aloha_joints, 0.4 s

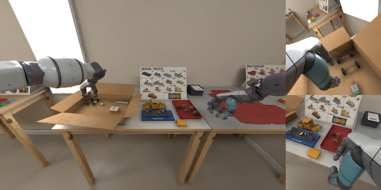R joints 110 81 -68 111 97 -61 34, 681 -374 128, -17 42 -89, 98 7 -16, 9, tips 24 38 134, 26 79 136, 9 54 92. L joints 140 38 -113 73 70 -91 119, 935 391 92, 10 -2 -99, -13 -99 1, 22, tips 21 -29 153, 22 -88 155, 9 -54 93. Torso joints 292. Base. Head 0 28. Camera 266 0 470, 88 0 -47, 0 -100 0
[2.439, 0.665, -1.980, 1.273, 1.219, -1.585, 2.070, 0.18, 0.021, -0.029, 0.153, 0.022, -0.088, 0.155, 0.009, -0.054, 0.093, 1.915, 1.409, -1.184, 1.933, 1.688, -1.071, 0.601, 0.07, 0.024, 0.038, 0.134, 0.026, 0.079, 0.136, 0.009, 0.054, 0.092, 0.292, 0.000, 0.000, 0.000, -0.001, 0.488]

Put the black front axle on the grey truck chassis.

[2.415, 0.666, -1.978, 1.275, 1.205, -1.573, 2.084, 0.19, 0.022, -0.028, 0.153, 0.022, -0.087, 0.154, 0.009, -0.054, 0.093, 1.914, 1.409, -1.185, 1.933, 1.689, -1.070, 0.600, 0.07, 0.024, 0.037, 0.134, 0.026, 0.079, 0.136, 0.009, 0.054, 0.093, 0.293, 0.000, 0.000, 0.000, -0.001, 0.488]
